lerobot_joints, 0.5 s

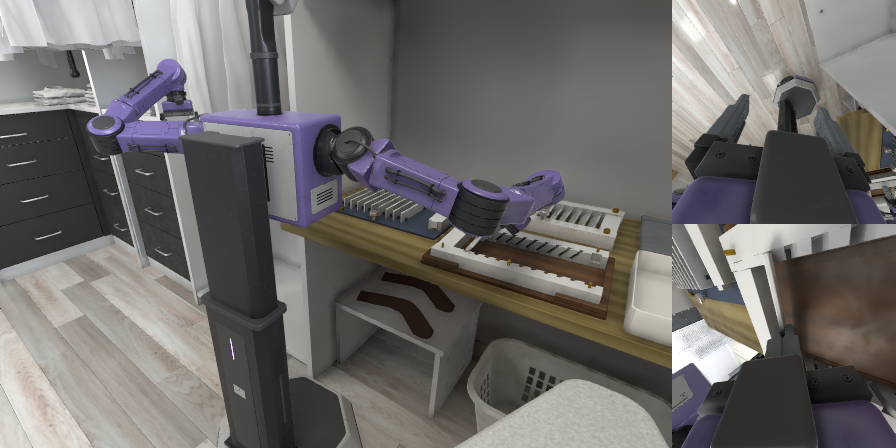R joints 136 106 39 92 -30 -107 25, 375 -477 66, 4 62 -78, -3 -78 -62, 5. L joints 89 141 122 125 -5 -154 104, 147 536 290, 0 0 -100, 77 -64 0, 94. Torso joints 806. Base. Camera -644 -688 528, 75 53 -40, 57 -82 -2
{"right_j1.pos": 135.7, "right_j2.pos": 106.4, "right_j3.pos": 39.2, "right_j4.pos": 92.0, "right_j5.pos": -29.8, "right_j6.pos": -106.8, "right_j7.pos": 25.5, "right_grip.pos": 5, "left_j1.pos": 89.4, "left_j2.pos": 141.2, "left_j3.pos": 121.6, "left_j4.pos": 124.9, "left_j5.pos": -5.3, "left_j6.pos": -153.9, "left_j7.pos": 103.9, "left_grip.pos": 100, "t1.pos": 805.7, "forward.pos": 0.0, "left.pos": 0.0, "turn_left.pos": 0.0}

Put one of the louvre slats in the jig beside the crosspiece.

{"right_j1.pos": 136.0, "right_j2.pos": 104.9, "right_j3.pos": 34.0, "right_j4.pos": 93.6, "right_j5.pos": -32.3, "right_j6.pos": -100.4, "right_j7.pos": 22.5, "right_grip.pos": 0, "left_j1.pos": 89.4, "left_j2.pos": 141.1, "left_j3.pos": 121.6, "left_j4.pos": 124.9, "left_j5.pos": -5.3, "left_j6.pos": -153.9, "left_j7.pos": 103.9, "left_grip.pos": 100, "t1.pos": 805.6, "forward.pos": 0.0, "left.pos": 0.0, "turn_left.pos": 0.0}
